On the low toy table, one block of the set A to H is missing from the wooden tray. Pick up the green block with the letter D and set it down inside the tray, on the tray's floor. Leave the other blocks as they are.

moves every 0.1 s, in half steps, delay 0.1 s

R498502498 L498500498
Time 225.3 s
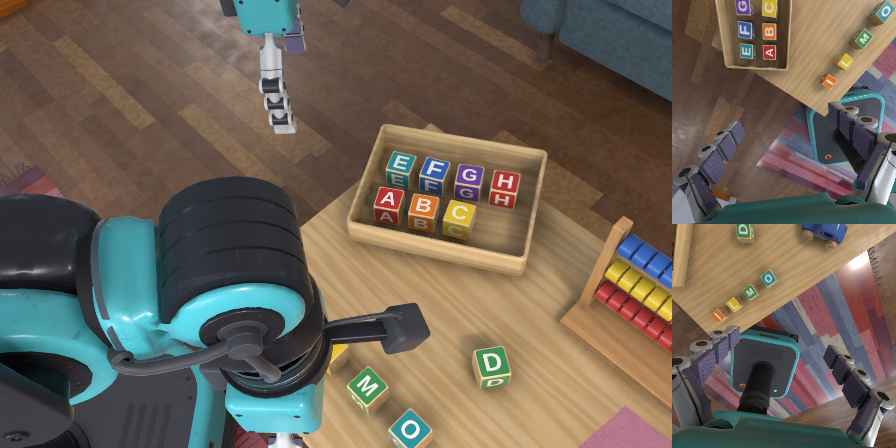C557 R482627285500600500495500400116e410498270 L474628381500600500495500400116e409495362

R498506498 L498506498
R498520498e500518500 L498520498e500518500
R498538500e500536500 L500538500e500536500
R500550500e498550500 L500550500e498548498
R500546500e496548498 L498546500e494546498
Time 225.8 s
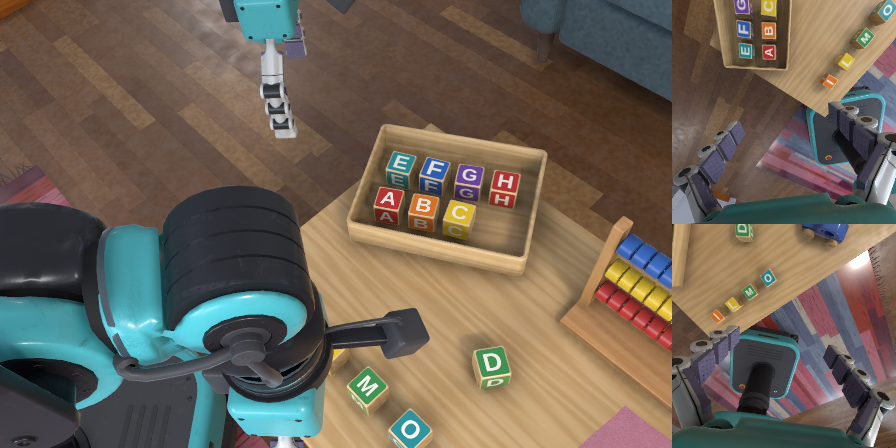C557 R482631285500600500495500400116e410503270 L474632381500600500495500400116e410500362

R498532498e496532498 L498532498e494532498
hold
hold
hold
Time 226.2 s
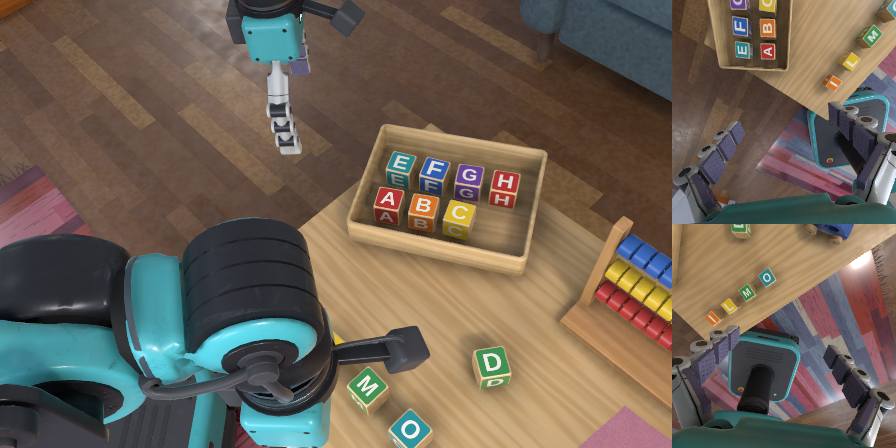C557 R482636285500600500495500400116e410507270 L474637381500600500495500400116e409504362

hold
hold
L500500496500500500460
R500500494 L505506486500500498460
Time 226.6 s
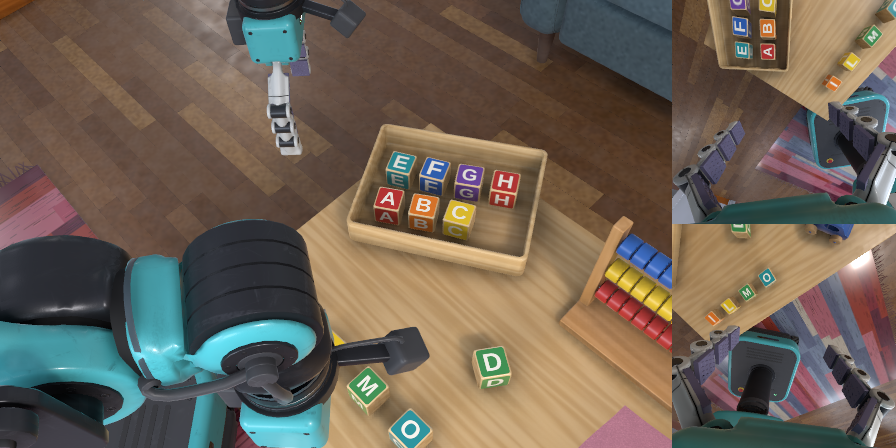C557 R482636285500600500495500400116e410507270 L474638381500600500495500400116e410504362

R499500486 L517512469500498494460
R497502474 L534524446502496490500
R496502464 L547532426501494486467
R496502454 L556538409501494484500
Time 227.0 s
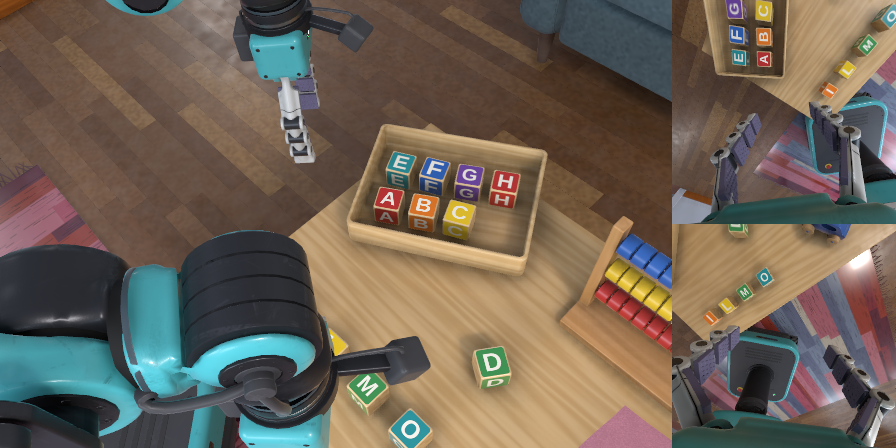C557 R482636282500600500495500400116e410507269 L479641373504600500497501400070e413506359

R496502448 L562542403501494482500
R496502448 L563544399499494482500
R496502452 L565548399499494482500
R496500464 L566550401499492482500
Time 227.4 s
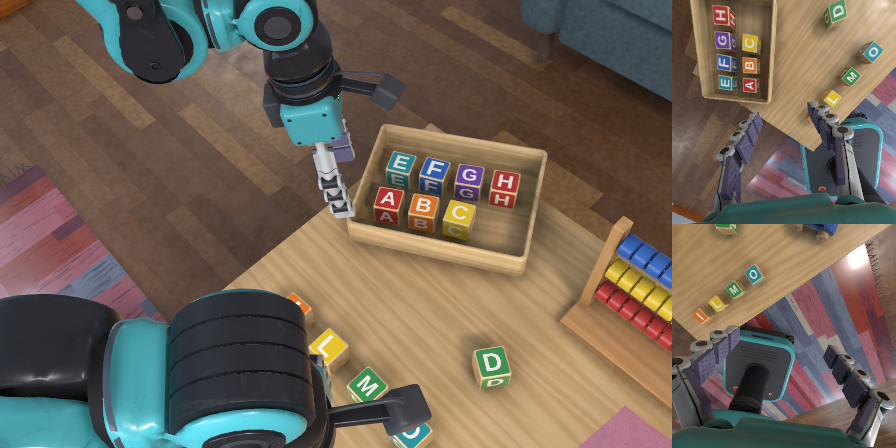C557 R482636273500600500495500400116e410507265 L490648357514599501500501400070e420512352

R497500474 L568552403499492480500
L568552405499492480500
L568554407499494480500
L568558409501494482500
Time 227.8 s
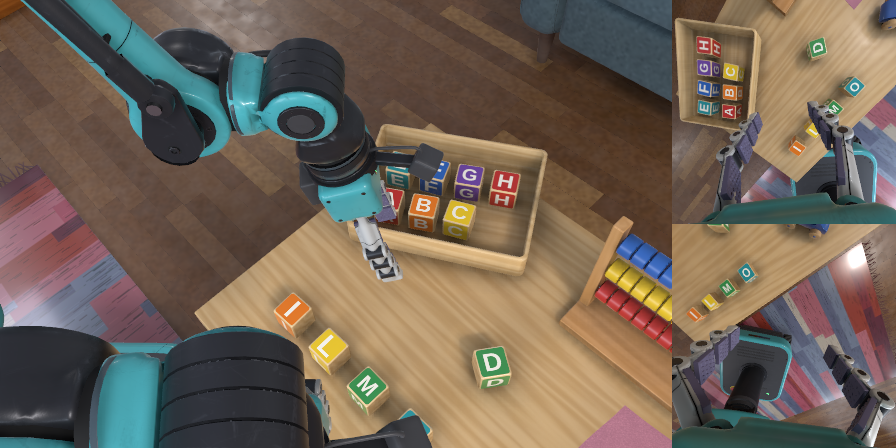C557 R482636270500600500495500400116e409506264 L502657340525597502505501400070e428521343

L566562411501494482500
L568568415501494482500
L567572423499494480500
L561574439499494482500
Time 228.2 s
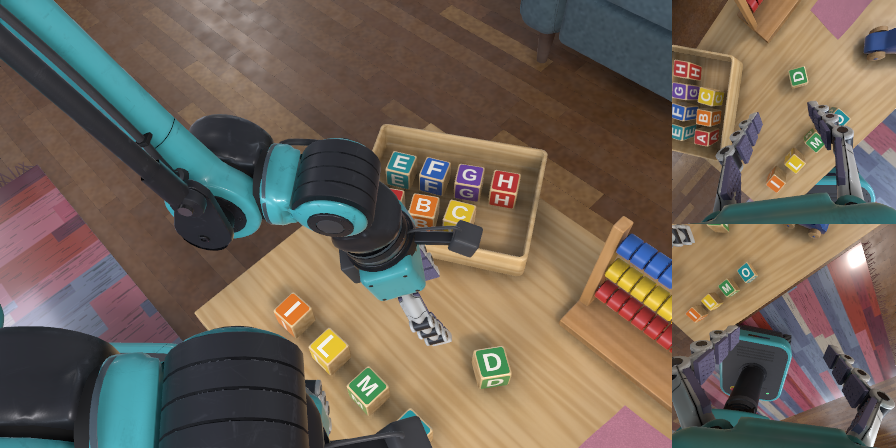C557 R482636270500600500495500400116e409506264 L512667327533594504509501400070e434530335

L552570456499494484500
L537556474
L523538487500498492500
L512522495
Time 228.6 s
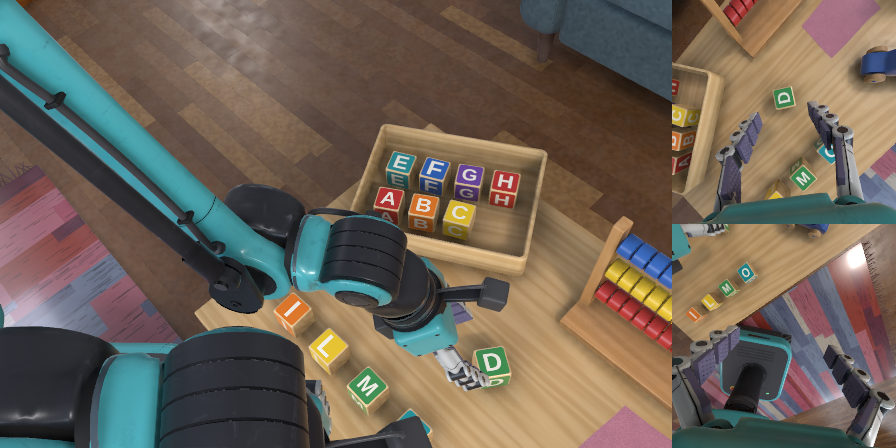C557 R482636270500600500495500400116e409506264 L521678320541591505512500401070e439544329

L506512500
hold
hold
hold
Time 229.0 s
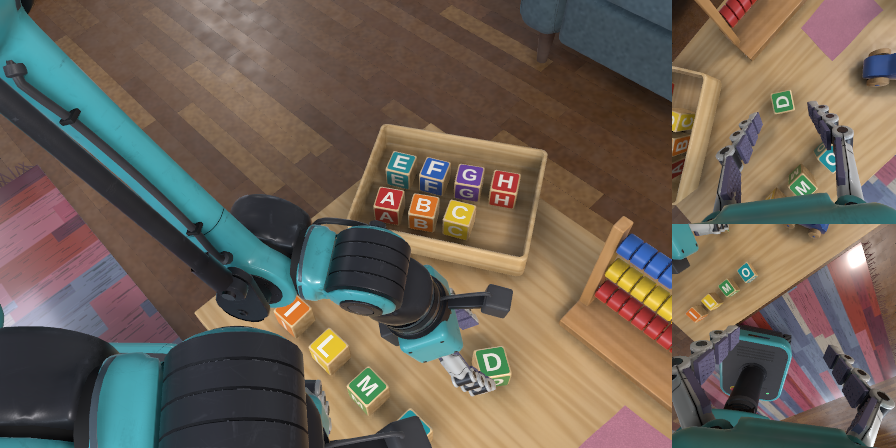C557 R482636270500600500495500400116e409506264 L522680319542590505512500401070e440547329

hold
hold
R498502500
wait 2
R498502500 L508518502
L516534501
L526552503
L528560503
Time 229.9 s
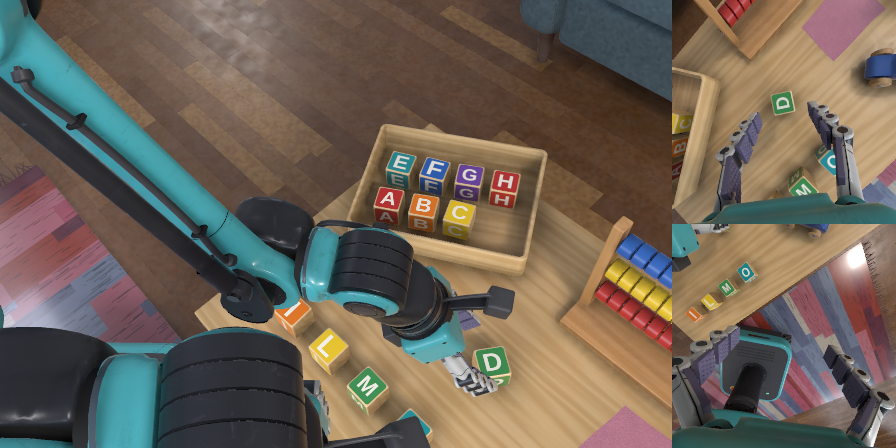C557 R481636270500600500495500400116e409506264 L523682320542590505512500401070e441550329

L524556505
L518544503500498500500
L510526502
hold
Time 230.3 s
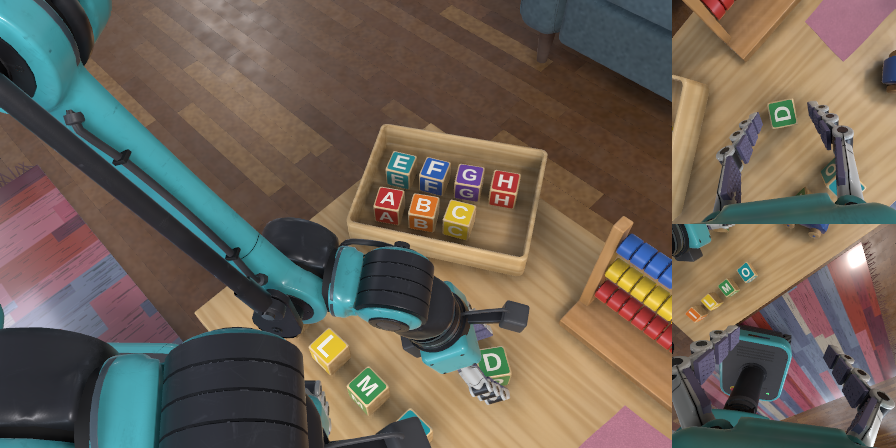C557 R481637270500600500495500400116e409506264 L528692320542591505512500401070e443561329

hold
hold
L498500500500500500460
L498500500500500500460
L500500500500500500460
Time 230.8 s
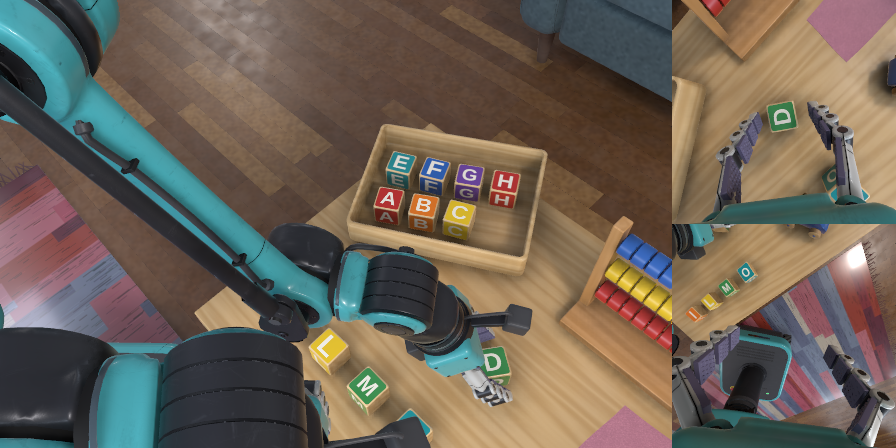C557 R481636270500600500495500400116e409506264 L528693320542591506513500401070e444561329

L500502500500500500468
hold
hold
L498498502
L498484502
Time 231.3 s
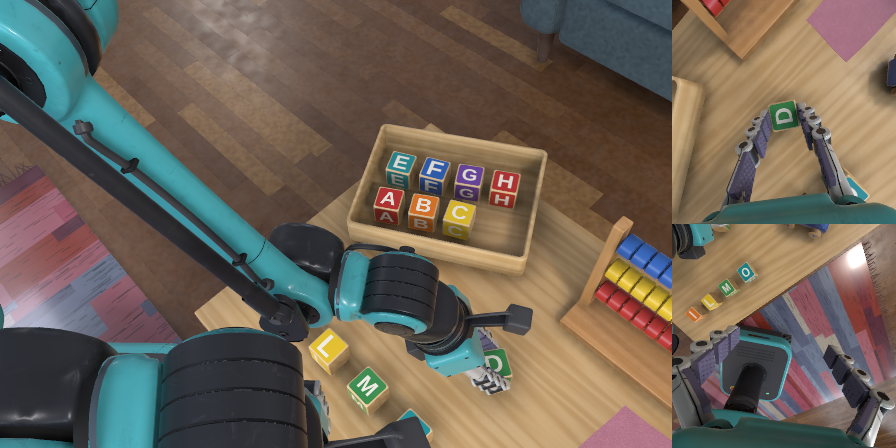C557 R481636270500600500495500400116e409506264 L528693320542591505513500401038e444561329

L500464502500502500500
L500434510500506500500
L503414524502510500500
L508408552504516500500
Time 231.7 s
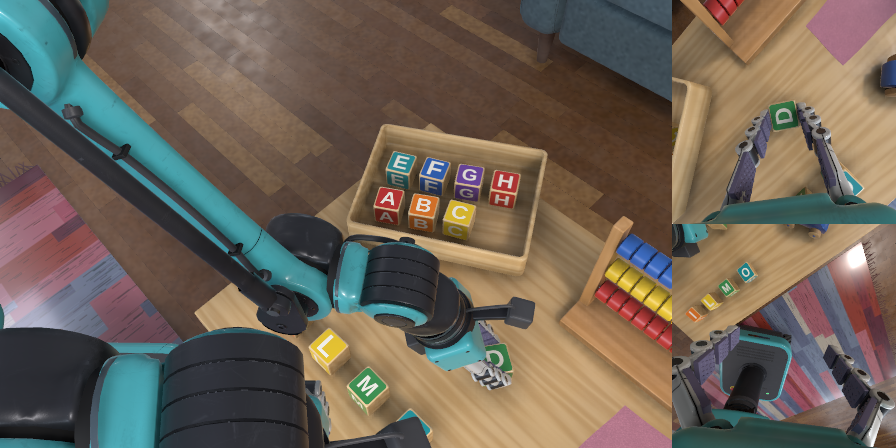C557 R481637270500600500495500400116e409506264 L528686321542591505511500401038e442553331

L514418579504522500500
L517440605504526498500
L519462617504528498500
L520482625506528498500
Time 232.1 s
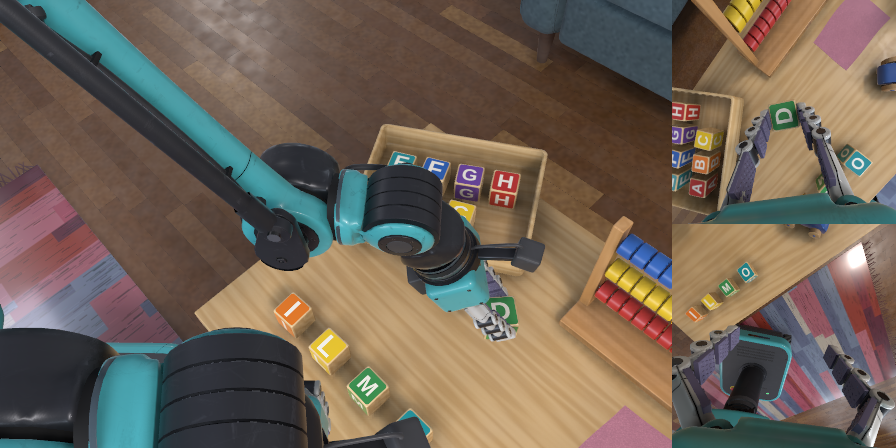C557 R481637270500600500495500400116e409506264 L530673332542591502500502400038e440544338

L520494627506528498500
L520502627506528498500
L520508625506526498500
L517518613506524500500
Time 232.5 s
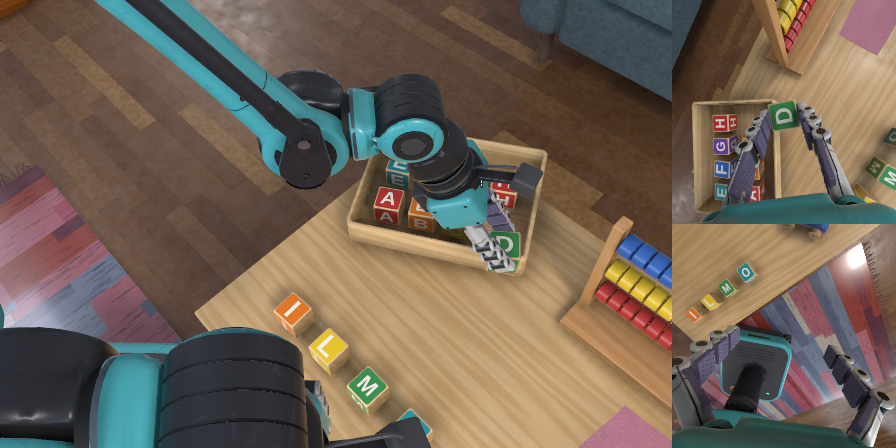C557 R481637270500600500495500400116e409506264 L534671353543590498483505402038e441543351

L514526597506520500500
L509530566504516500500
L504528538
L501520516502506498500
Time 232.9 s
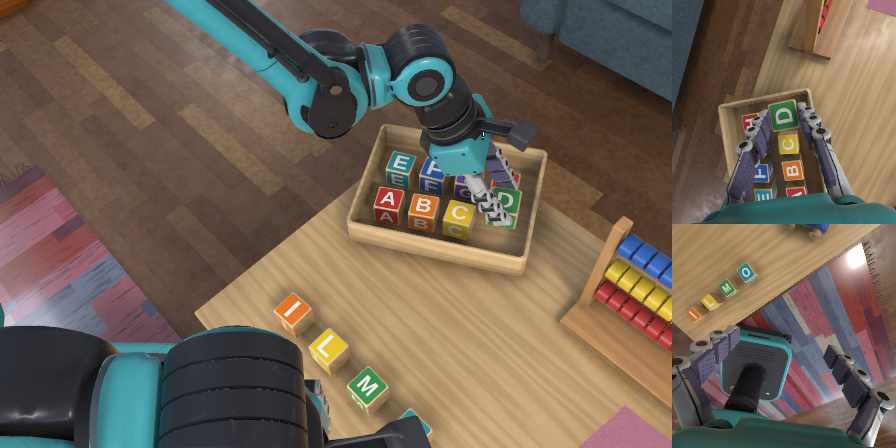C557 R481636270500600500495500400116e409506264 L537675371542590495471508405038e441549362

L500512506
hold
L500502500500500500500
hold
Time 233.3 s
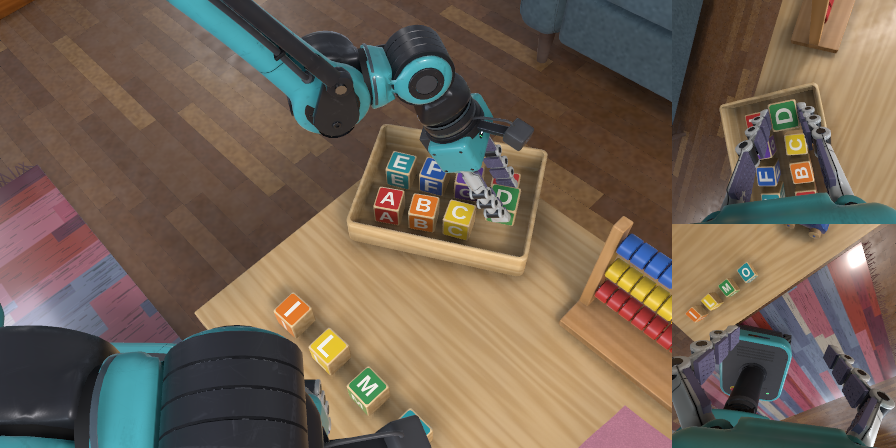C557 R481636270500600500495500400116e409506264 L537677373543590494468509406038e442551364

L498500498
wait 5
L498500498
hold
hold
L496512502
L494528502
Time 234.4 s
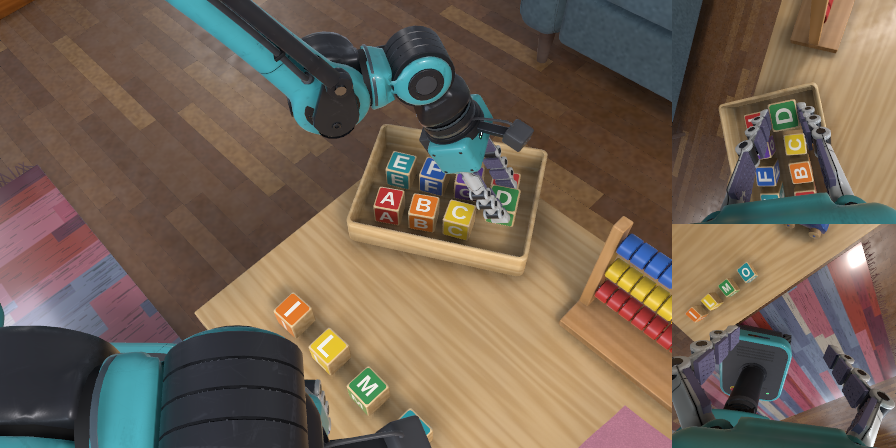C557 R481636270500600500495500400116e409506264 L537677373543590494468509406038e442551363

L494546504500498500500
L496556502
L498554500
L498544498
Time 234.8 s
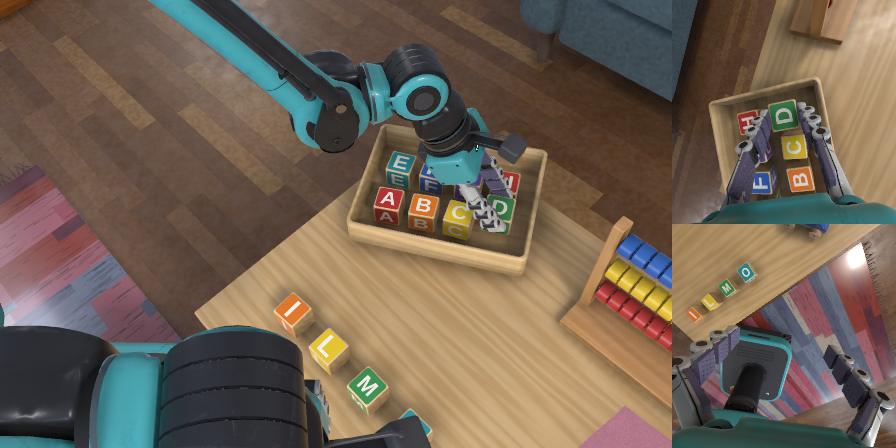C557 R481636270500600500495500400116e409506264 L537685373543590494469509405038e443557364

L498532498
L498522500
L500512500
L500506500
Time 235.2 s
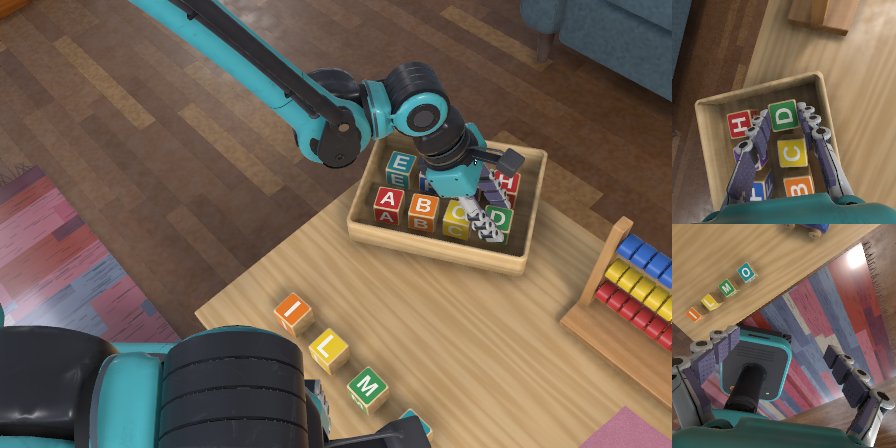C557 R481636270500600500495500400116e409506264 L536691373543590494469509405038e444562364

hold
hold
L500502500500500500510
hold
hold
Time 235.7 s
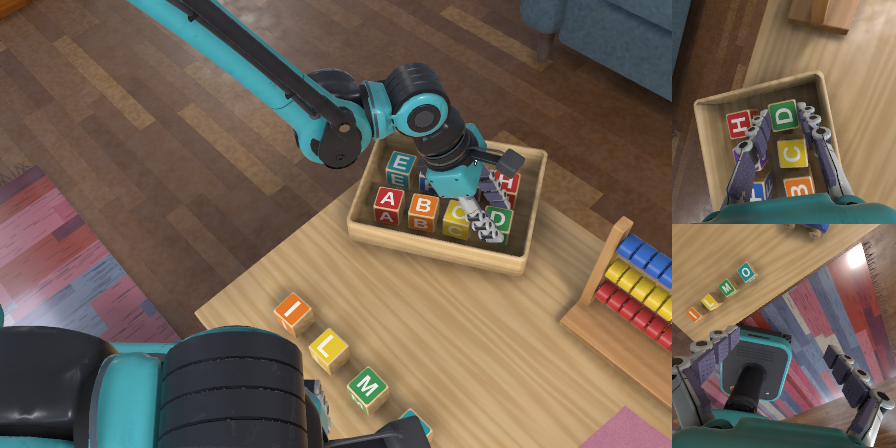C557 R481636270500600500495500400116e409506264 L537691373543590494469509405040e444563364

L498500498
L498490498
L498476498
L500454500
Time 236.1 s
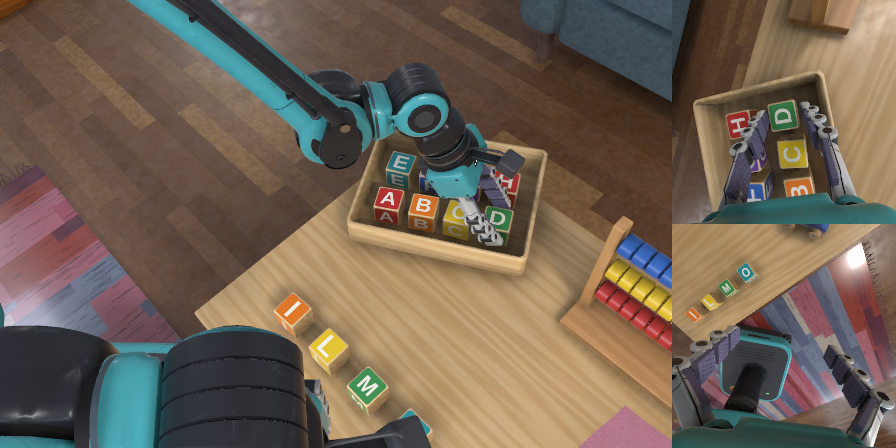C557 R481636270500600500495500400116e409506264 L537691373542590494469508405049e444563364

L500434500
L494414500
L486394499
L472386499500500500540
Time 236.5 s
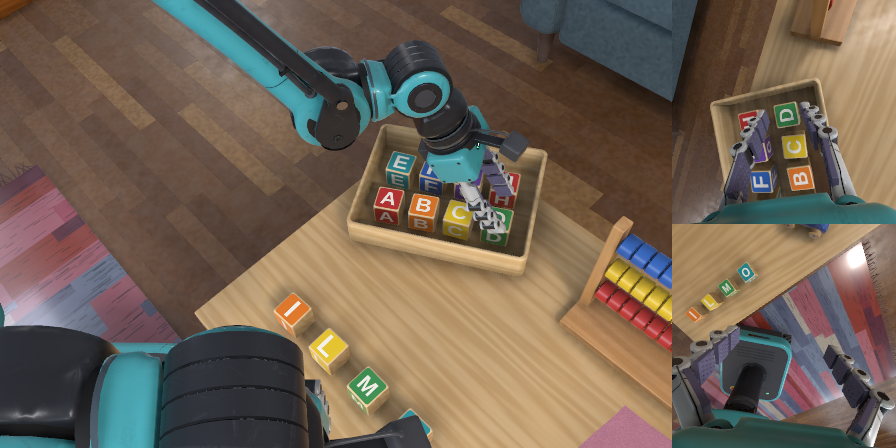C557 R481637270500600500495500400116e409506264 L537681373542590494469508405049e443554364

L454388500500500500540
L444408501500500500540
L446434500500500500540
L462462500500500500540
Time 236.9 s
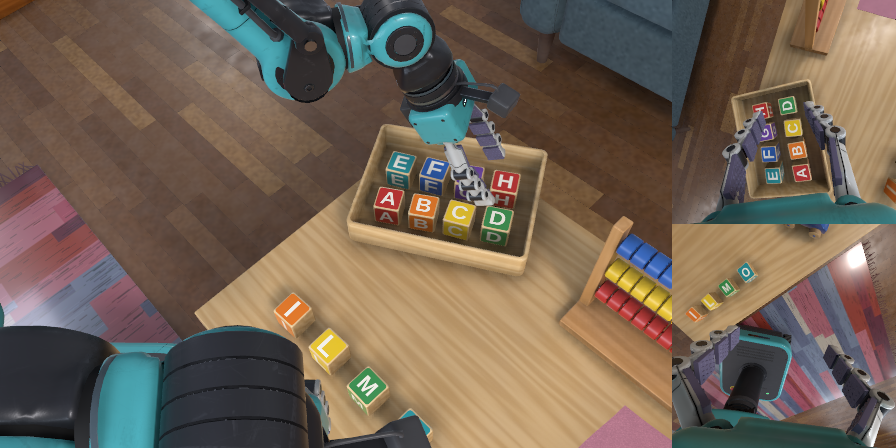C557 R481636270500600500495500400116e409506264 L530662374542590494469509405071e436536363

L480484499500500500527
hold
hold
hold
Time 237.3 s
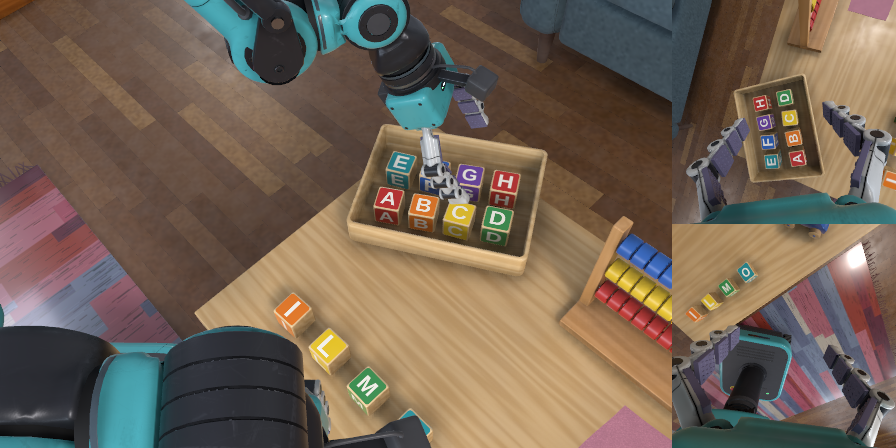C557 R481637270500600500495500400116e409506264 L526657374542590494469509405115e433530363

hold
hold
hold
hold
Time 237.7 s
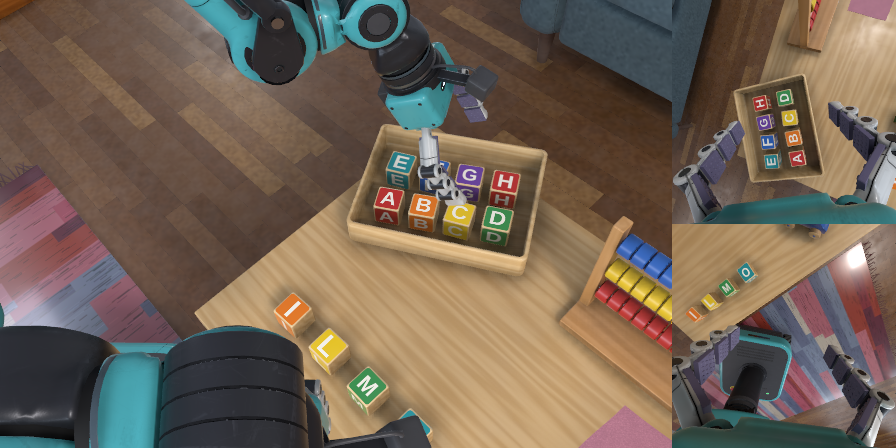C557 R481636270500600500495500400116e409506264 L525657374542590494469509405116e433530363

hold
hold
hold
hold
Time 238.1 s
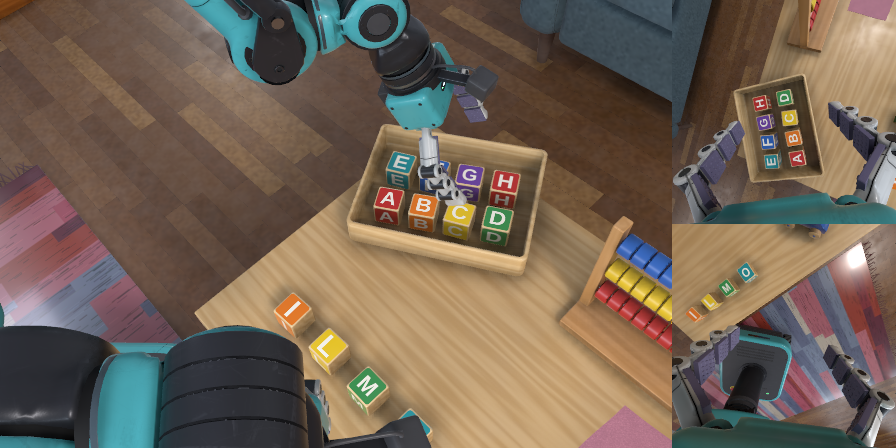C557 R481636270500600500495500400116e409506264 L525657374542590494469508405116e433530363

done
